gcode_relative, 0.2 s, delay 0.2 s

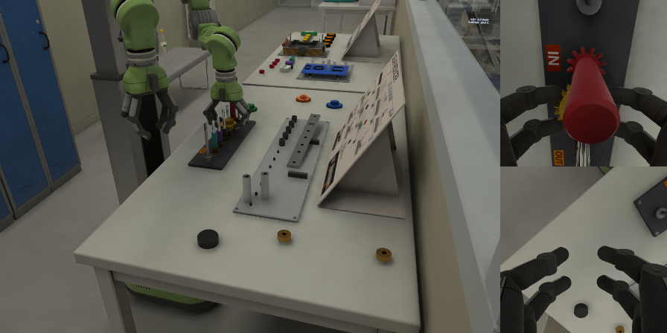R 277 -518 170, 0 0 -100, 59 80 0, 30, tips 18 -23 146, 18 23 147, -18 23 147, -18 -23 146. L 334 -186 37, 0 0 -100, 100 2 0, 41, tips 18 29 130, 18 -28 130, -18 -28 130, -18 29 130. Base. Camera 749 -1266 544, -27 83 -49, 96 29 -3

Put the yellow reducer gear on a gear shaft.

T1 G91 G1 X0.0 Y0.0 Z0.0 A0.0 B0.0 C0.0 S29.9
T2 G91 G1 X0.0 Y0.0 Z0.0 A0.0 B0.0 C0.0 S46.3
T2 M100 (thumb) 0.0 4.2 0.7
T2 M100 (index) 0.0 -5.3 0.9
T2 M100 (middle) 0.0 -5.3 0.9
T2 M100 (ring) 0.0 4.9 0.9
